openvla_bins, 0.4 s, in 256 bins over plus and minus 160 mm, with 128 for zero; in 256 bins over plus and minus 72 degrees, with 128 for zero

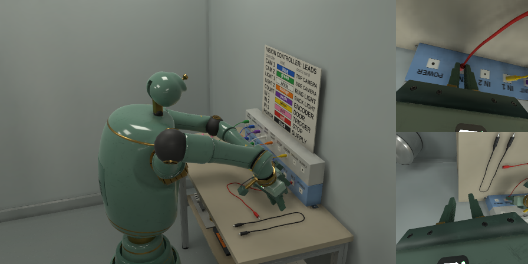R 262 235 1305, 39 73 56, -51 -33 79, 31. L 383 218 1730, 70 53 47, -30 -38 87, 11. Base. Camera 1766, -3 -91 -40

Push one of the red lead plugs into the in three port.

128 128 128 128 128 128 71 135 127 130 128 128 128 1 128 128 128
